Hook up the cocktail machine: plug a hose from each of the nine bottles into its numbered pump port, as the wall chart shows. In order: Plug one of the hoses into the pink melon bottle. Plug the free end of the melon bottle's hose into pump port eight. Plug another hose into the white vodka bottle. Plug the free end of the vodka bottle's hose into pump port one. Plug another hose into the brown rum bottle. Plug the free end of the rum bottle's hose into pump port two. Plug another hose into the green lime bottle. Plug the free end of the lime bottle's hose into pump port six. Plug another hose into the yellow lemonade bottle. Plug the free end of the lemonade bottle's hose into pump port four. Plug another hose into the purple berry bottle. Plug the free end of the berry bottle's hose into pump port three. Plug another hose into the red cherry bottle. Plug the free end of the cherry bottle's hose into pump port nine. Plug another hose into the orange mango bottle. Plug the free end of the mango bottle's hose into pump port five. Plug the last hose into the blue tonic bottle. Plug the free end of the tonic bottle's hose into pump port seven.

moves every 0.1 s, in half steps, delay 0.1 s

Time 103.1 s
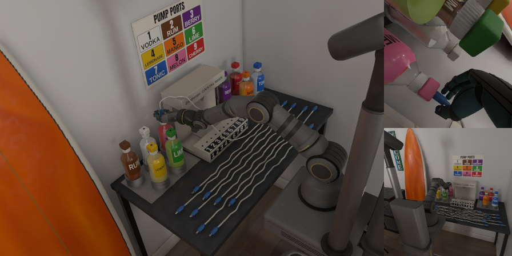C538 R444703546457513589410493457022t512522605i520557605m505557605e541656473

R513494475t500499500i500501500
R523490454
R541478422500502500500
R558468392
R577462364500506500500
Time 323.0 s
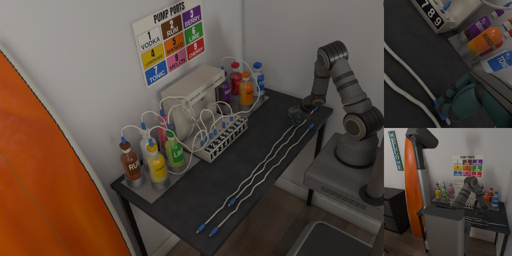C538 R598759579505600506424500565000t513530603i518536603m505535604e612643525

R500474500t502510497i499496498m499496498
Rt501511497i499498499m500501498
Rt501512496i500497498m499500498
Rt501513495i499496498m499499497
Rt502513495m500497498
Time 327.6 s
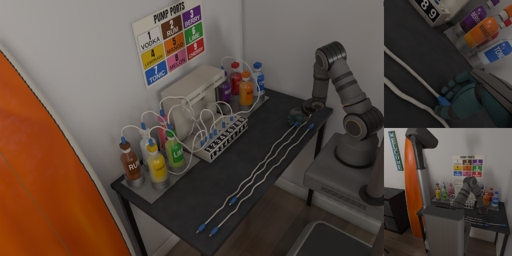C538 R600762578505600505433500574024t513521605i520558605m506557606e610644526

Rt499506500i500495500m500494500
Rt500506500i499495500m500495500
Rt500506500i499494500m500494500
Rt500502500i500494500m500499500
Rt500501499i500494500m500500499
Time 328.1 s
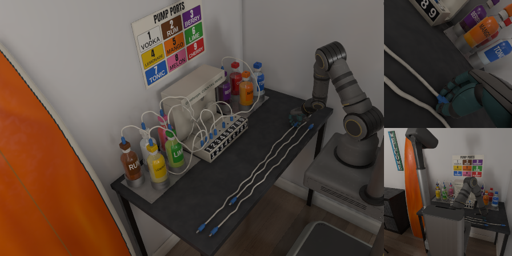C538 R601762578505600505433500574011t512526606i520550606m505550607e610644526

Rt500503499i500497500m500498499
Rt501512496i499497498m500493497
Rt502520494i498494497m499490496
Rt503525491i498491496m499488495
R500498500
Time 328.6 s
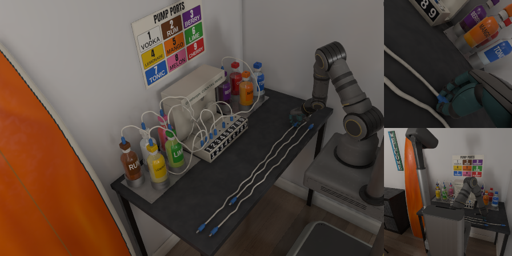C538 R601762578505600505433500574009t513528605i520548605m505550606e610644526

R500492500t502522491
R500482500m499488494
R500472500i498490496
R500464500
R500464502
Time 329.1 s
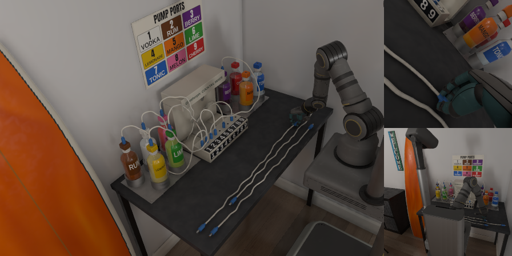C538 R601760578505600505433500574008t513529605i520548605m504550606e611642524

R500472502
hold
hold
hold
hold
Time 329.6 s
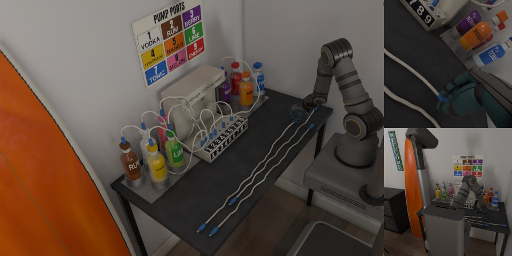C538 R601755578505600505433500574008t513529605i520548605m504550606e613640522

R498492500
R496478503500502502500
R487448515502506508500
R475416529502512520500
R459390551503520536500
R445378572504526552500
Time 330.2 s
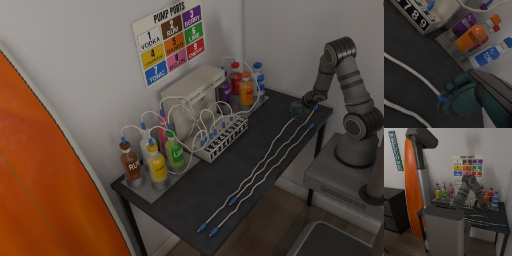C538 R598746581498600506437494577008t513529605i520548605m504550606e617635517

R434378589503528567500
R428386600501526575500
R426394607496522582500
R426400611495520585500
R425406613491518586500
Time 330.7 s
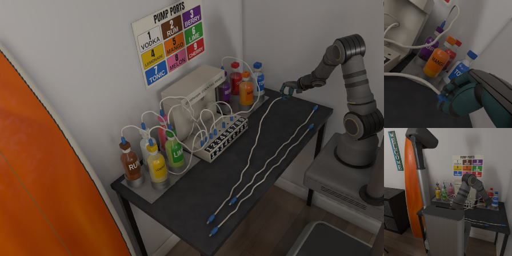C538 R585726597459591509457472586008t513529605i520548605m504550606e621636519

R423410614487518586500
R421414616484516585500
R417416617480518584500
R414418619479518580500
R408418621477522576500
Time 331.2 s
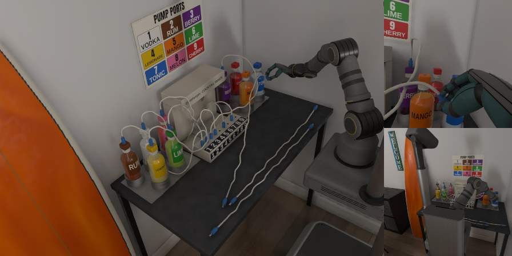C538 R568708619419558508484465592008t513529605i520548605m504550606e620646531

R402418622476526572500
R396420621475532566500
R391426616477538560500
R388438610477542549500
R398464590481542538500
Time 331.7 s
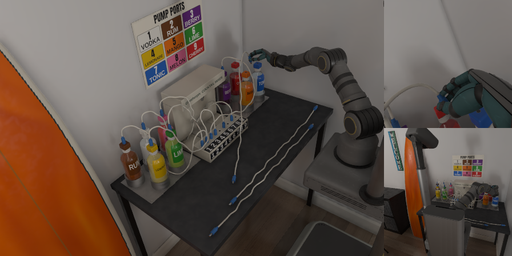C538 R549692641404521518514479597008t513529605i520548605m504550606e614662541

R416492568485538527500
R442512538489528516500
R465520517494518509500
R481518506
hold
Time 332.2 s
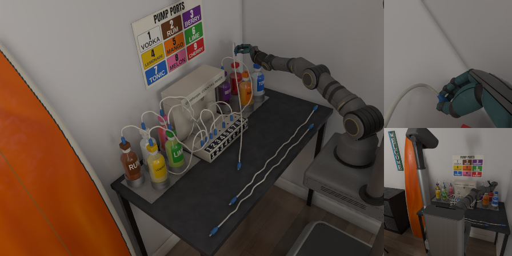C538 R536690653407508536536491593008t513528605i520548605m504550606e604676542

hold
R500502500
hold
hold
R502506500
R502516498
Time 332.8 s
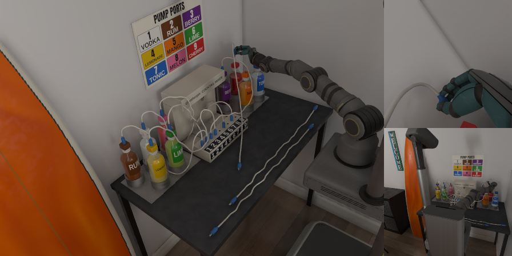C538 R536691653407508537536491593008t513528605i520548605m504550606e604677542

R502528498
R501536496
R501538496
R501536496
R502530498
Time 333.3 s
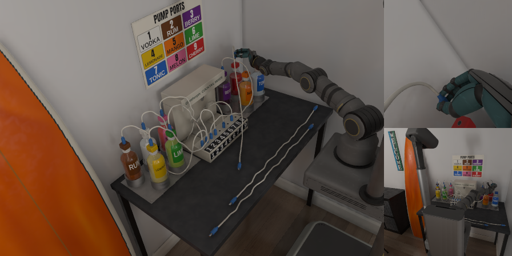C538 R536696652407508537536491593008t513528605i520548605m504550606e603679543

R500524500
R500516500498500498500
R500510500497500496500
R500506500
hold
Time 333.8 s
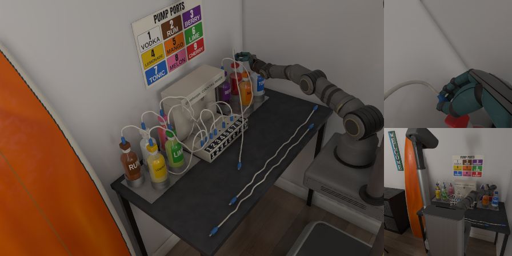C538 R536700652408509537536492593008t513529605i520548605m504550606e603681543

hold
hold
R498512500504500497500
R498520500511500494500
R498528498518500490500
R497536496524500489500
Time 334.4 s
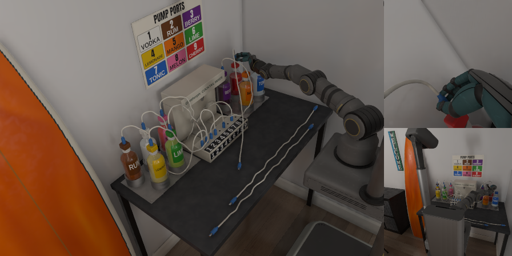C538 R536701652408510537536488593008t514529605i521548605m504550606e603683543

R497536496528500488500
R498540498526500487500
R498540498518500488500
R498536500
hold
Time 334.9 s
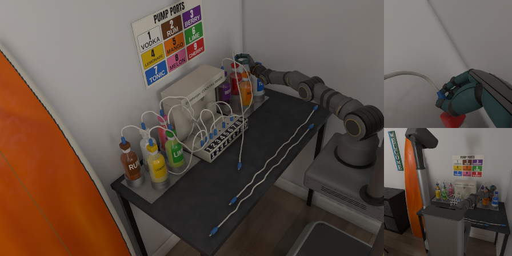C538 R536704652408509539535470589007t518532604i522553606m504551606e602690543

hold
hold
hold
R498514502486500503500
R501506504477500507500
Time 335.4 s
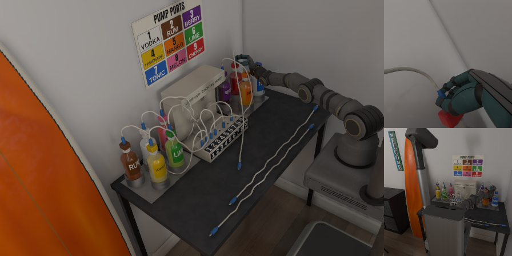C538 R536704652408509539535469589007t519533603i523553607m504551606e602691543

R501498506467500511500
R501492504466500511500
R501490504473500508500
R500492502481500506500t499515495i497491497m500490496
R500494502t501506499i499498500m500496499
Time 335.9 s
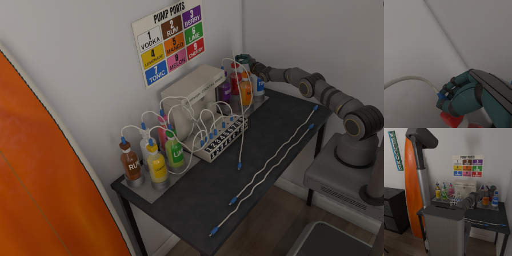C538 R536703652408510537536488593008t515530604i521550606m504551606e603684543

Rt502501499i501502500m500501500
Rt502500499i501503500m500501500
Rt502500499i501503500m500502499
Rt501499500i500503500m500502500
Rt500495500i500506500m500505500
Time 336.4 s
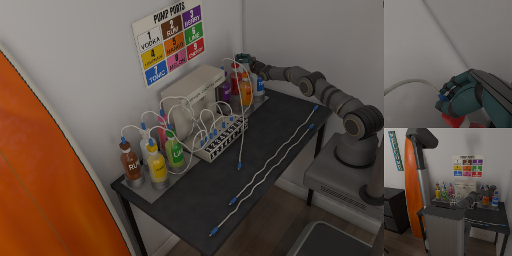C538 R536703652408510537536490593013t516528604i522554606m504554606e603683543

Rt498494500i499504499m501503499
Rt497494500i498501499
Rt497497500m501500499
Rt498500500
hold
R502498500t500499500i500501500m501501500
